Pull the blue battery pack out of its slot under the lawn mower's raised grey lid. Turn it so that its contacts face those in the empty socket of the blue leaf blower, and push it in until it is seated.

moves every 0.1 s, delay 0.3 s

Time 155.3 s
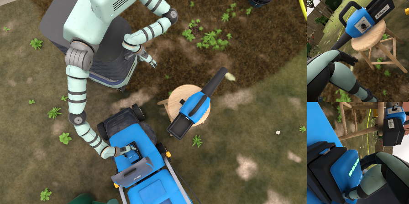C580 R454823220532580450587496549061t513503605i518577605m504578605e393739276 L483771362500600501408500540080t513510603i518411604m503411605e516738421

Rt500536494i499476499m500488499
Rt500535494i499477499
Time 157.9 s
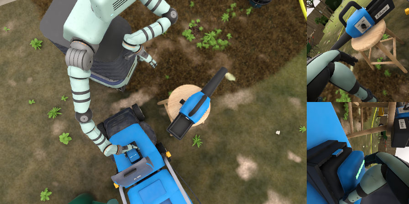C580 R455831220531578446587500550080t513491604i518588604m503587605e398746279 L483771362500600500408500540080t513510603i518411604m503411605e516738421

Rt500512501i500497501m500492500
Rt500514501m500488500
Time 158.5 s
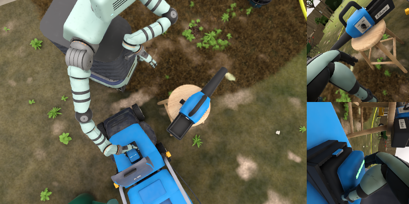C580 R455831220531578446587500550069t513500605i518586605m504579605e398746279 L483771362500600500408500540080t513510603i518411604m503411605e516738421

R500492501i499471499m500486499
R500487501t504548487i499470497m500483498
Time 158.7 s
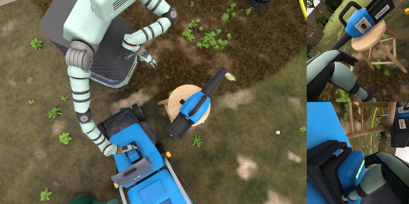C580 R455831220531578446587500550066t513501605i518582606m504579605e398746279 L483771362500600500408500540080t513510603i518411604m503411605e516738421

R500483501
R499480502t503547487
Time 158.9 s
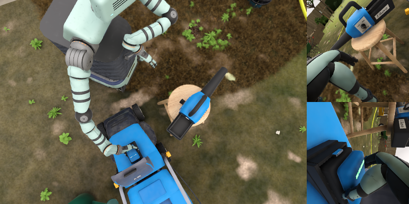C580 R455830220531578446587500549062t513503605i518578606m504578606e397745279 L483772362500600501408499540080t513510603i518411604m503411605e516738421

R498475503
R498473504
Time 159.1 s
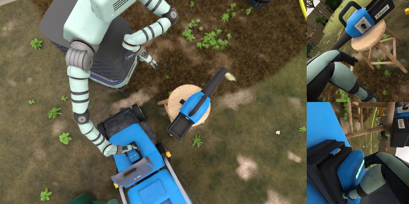C580 R455828220531578446587500549062t514504605i517578606m504578606e395743278 L483771362500600501408500540080t513510603i518411604m503411605e516738421

R498476504
R499481503
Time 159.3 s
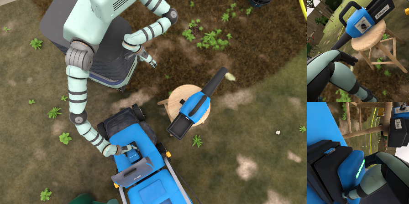C580 R455823220531578445587500549062t514504605i517578606m504578606e391739276 L483771362500600501408500540080t513510603i518411604m503411605e516738421

R499488502
hold
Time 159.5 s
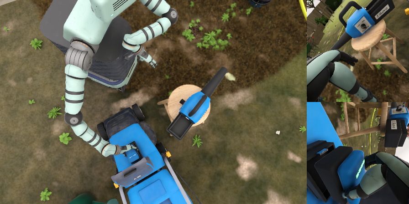C580 R455819221531578445587500549062t514504605i517578606m504578606e387735275 L483771362500600500408500540080t513510603i518411604m503411605e516738421

hold
R500485503499501500500
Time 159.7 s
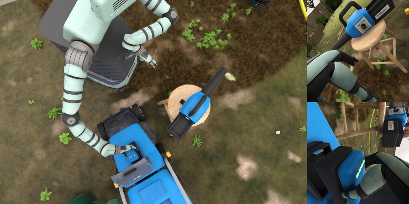C580 R455817221531578445587500549062t514504605i517578606m504578606e386734275 L483771362500600500408500540080t513510603i518411604m503411605e516738421

R501474508499502500500
R504469521500505500500
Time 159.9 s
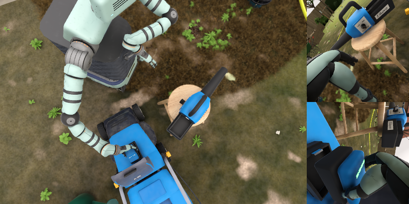C580 R455817221531578446587500549062t514504605i517578606m504578606e386733274 L483771362500600501408500540080t513510603i518411604m503411605e516738421

R508471534500509500500
R511474543500511499500
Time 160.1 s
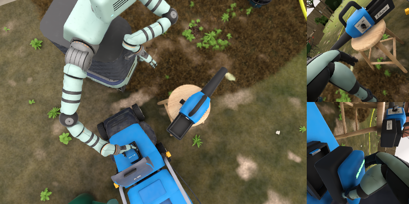C580 R455814222530578445587501548062t514504605i517578606m504578606e385731274 L483772362500600501408500540080t513510603i518411604m503411605e516738421

R512477547500512499500
R512477549499513500500e488502506
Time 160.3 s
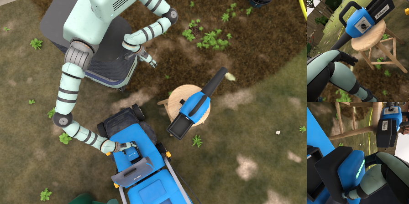C580 R456806229526578442591501542062t514504605i517578606m504578606e378723273 L483771362500600501408500540080t513510603i518411604m503411605e516738421

R512477549499513500500t501547487i500470497e492510507
R513477548499512499500e498516506
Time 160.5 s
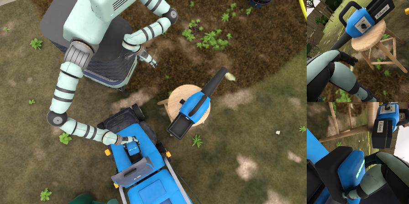C580 R459802239520578440594501533062t514504605i517578606m504578606e374720274 L483771362500600501408500540080t513510603i518411604m503411605e516738421

R515477547499513499500
R519475544499514500500t501545489i499472498m500484498
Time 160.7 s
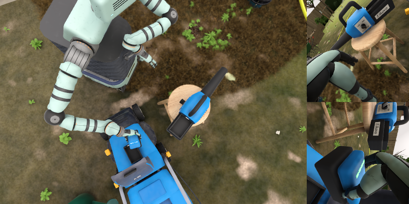C580 R462798250514577438597501523062t514504605i517578606m504578606e371722276 L483771362500600501408500540080t513510603i518411604m503411605e516738421

R523473541499514500500t501543490i499473498
R529471535499515500500t501542490i499474498m500485498
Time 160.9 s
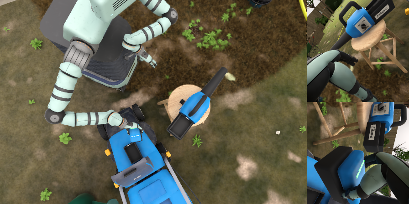C580 R465793260508577436599500512062t513504605i518578606m504578606e372727278 L483772362500600501408500540080t513510603i518411604m503411605e516738421

R534470528499516500500t501541491i499475498
R539468520499516499500m500486498
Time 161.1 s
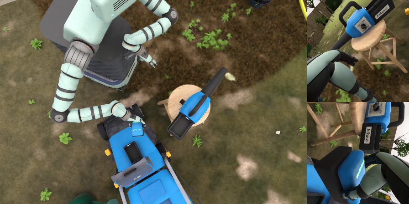C580 R468790267502577436600501504062t513503605i518578606m504578606e373731278 L483771362500600501408500540080t513510603i518411604m503411605e516738421

R543468513499515499500t502540492i499476499
R545469505499514500500
